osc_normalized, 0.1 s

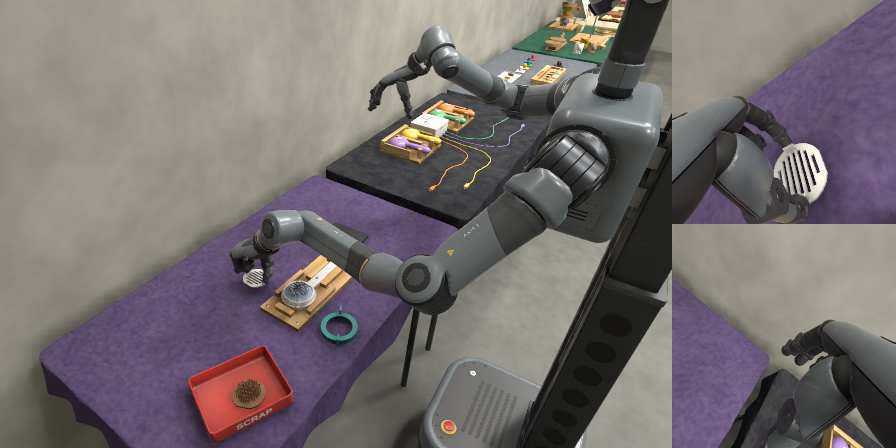R 572 -166 335, 0 0 -100, 100 0 0, 96, tips 17 -13 122, 29 106 124, 6 107 125, -18 107 121. L 675 351 45, 0 0 -100, -100 -8 0, 35, tips 16 -10 124, 26 -79 125, 6 -44 67, -13 -41 59. Camera 55 984 825, 42 -70 -58, -85 -53 2

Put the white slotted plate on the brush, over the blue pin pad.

[0.000, 0.000, 0.000, 0.000, 0.000, 0.000, -1.00, 0.000, 0.000, 0.000, 0.000, 0.000, 0.000, 0.000, 0.000, 0.000, 0.000, 0.000, 0.000, 0.000, 0.000, 0.000, 0.000, 0.000, 0.000, 0.57, 0.000, 0.000, 0.000, 0.000, 0.000, 0.000, 0.000, 0.000, -0.009, 0.000, -0.006, -0.004]
